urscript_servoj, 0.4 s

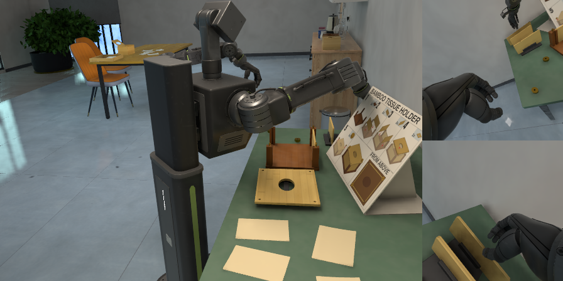R joints 106 12 -122 58 81 -65 81, 705 -139 109, 1 0 -100, 86 -51 1, 20, tips 12 23 105, 18 56 105, 3 55 105, -10 56 102, -23 58 92. L joints -25 99 42 121 96 -64 16, 448 310 205, 0 -1 -100, -92 39 0, 20, tips 12 -23 104, 18 -55 106, 3 -56 106, -11 -56 102, -23 -58 92. Torso joints 595. Base. Camera -538 -1004 592, 46 81 -37, 86 -51 -6
servoj([1.8506, 0.2182, -2.1332, 1.0040, 1.4155, -1.1332, 1.4144]) # right
rq_move(192) # right
set_thumb([0.012, 0.023, 0.105]) # right
set_index([0.018, 0.056, 0.105]) # right
set_middle([0.003, 0.055, 0.105]) # right
set_ring([-0.010, 0.056, 0.102]) # right
set_little([-0.023, 0.058, 0.092]) # right
servoj([-0.4401, 1.7211, 0.7364, 2.1179, 1.6755, -1.1145, 0.2843]) # left
rq_move(191) # left
set_thumb([0.012, -0.023, 0.104]) # left
set_index([0.018, -0.055, 0.106]) # left
set_middle([0.003, -0.056, 0.106]) # left
set_ring([-0.011, -0.056, 0.102]) # left
set_little([-0.023, -0.058, 0.092]) # left
set_torso([0.595])
set_base([0.000, 0.000, 0.0000])

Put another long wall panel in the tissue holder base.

servoj([1.7984, 0.2139, -2.1374, 0.9929, 1.3870, -1.1061, 1.4364]) # right
rq_move(191) # right
set_thumb([0.012, 0.023, 0.104]) # right
set_ring([-0.010, 0.057, 0.102]) # right
set_thumb([0.012, -0.023, 0.105]) # left
set_base([0.000, 0.000, 0.0002])
